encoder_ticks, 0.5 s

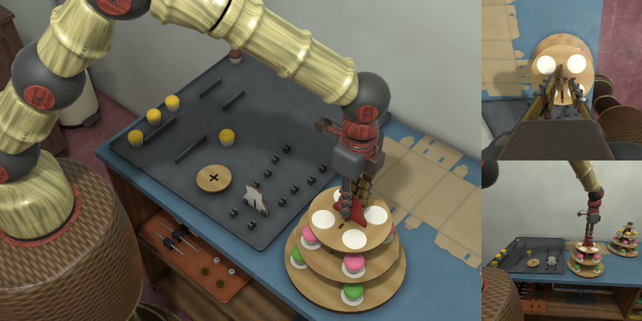R joints 50 40 -7 95 0 51 39, 459 -501 1017, 1 0 -100, -100 -2 -1, 30. Torso joints 251. Base. Camera -144 -846 1899, 45 50 -74, 68 -73 -7
2613,2502,1968,3130,2053,2633,2492,30,251,0,0,2048

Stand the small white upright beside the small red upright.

2589,2417,1961,3168,2052,2686,2517,22,251,0,0,2048
